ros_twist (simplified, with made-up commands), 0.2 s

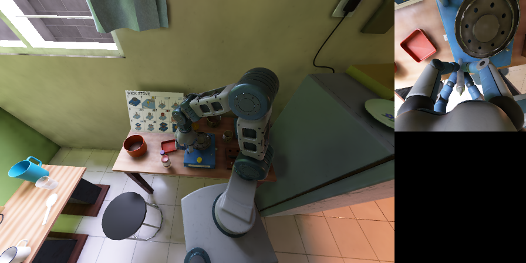R 408 129 128, 0 0 -100, -96 -28 0, 13, tips 0 -15 157, 16 0 157, 0 17 156, -16 0 156. Base. Head -11 52. Camera 13 149 773, 60 -12 -79, -19 -98 0

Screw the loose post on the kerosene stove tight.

twist: {linear: {x: 0.002, y: -0.001, z: -0.001}, angular: {x: 0.00, y: -0.01, z: -1.97}}
gripper: {position: 0.000}
thumb: {thumb_x: 0.000, thumb_y: 0.051, thumb_z: -0.041}
index: {index_x: -0.092, index_y: 0.000, index_z: -0.063}
middle: {middle_x: 0.000, middle_y: -0.089, middle_z: -0.058}
ring: {ring_x: 0.091, ring_y: 0.000, ring_z: -0.060}
cmd_vel: {linear: {x: 0.000, y: 0.000}, angular: {z: 0.00}}
head: {pan: 0.00, tilt: 0.00}
